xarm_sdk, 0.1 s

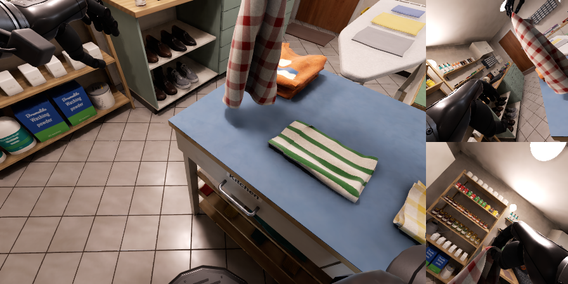R 577 -291 1341, 59 45 -67, 54 40 74, 1, tips 16 41 122, 20 56 125, 4 58 125, -12 53 122, -28 55 109. L 534 51 1121, 47 -33 -82, -66 48 -57, 50, tips 15 -14 124, 21 -79 125, 4 -79 125, -13 -80 121, -28 -81 110. Base. Head -17 46. Camera 120 -25 1309, 59 -21 -78, -29 -96 3
right.set_servo_cartesian([576.8, -290.7, 1341.3, 131.9, -0.1, 126.9])
right.set_gripper_position(12)
right.move_thumb(16.0, 40.8, 122.5)
right.move_index(20.4, 56.2, 124.7)
right.move_middle(4.4, 58.2, 125.0)
right.move_ring(-12.5, 53.1, 121.7)
right.move_little(-27.7, 54.7, 109.2)
left.set_servo_cartesian([534.4, 50.9, 1121.5, -145.1, 0.1, -125.9])
left.set_gripper_position(443)
left.move_thumb(14.8, -14.1, 124.1)
left.move_index(21.1, -78.8, 125.3)
left.move_middle(4.0, -79.3, 125.0)
left.move_ring(-12.6, -79.8, 121.5)
left.move_little(-27.8, -81.5, 109.7)
base.move(0.0, 0.0, 0.0)
head.move(-17.2, 45.7)

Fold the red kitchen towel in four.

right.set_servo_cartesian([581.4, -303.4, 1328.0, 132.6, -0.3, 131.9])
right.set_gripper_position(0)
right.move_thumb(16.5, 48.0, 119.8)
right.move_index(20.2, 50.4, 122.6)
right.move_middle(3.7, 56.4, 123.8)
right.move_ring(-12.5, 53.6, 121.7)
right.move_little(-27.6, 54.6, 109.2)
left.set_servo_cartesian([534.0, 51.3, 1121.6, -145.0, 0.1, -125.9])
left.set_gripper_position(445)
left.move_thumb(14.6, -13.9, 124.1)
left.move_index(21.1, -78.3, 125.3)
left.move_middle(4.0, -79.4, 125.0)
left.move_ring(-12.6, -80.0, 121.5)
left.move_little(-27.8, -81.6, 109.6)
base.move(0.0, -0.2, 0.0)
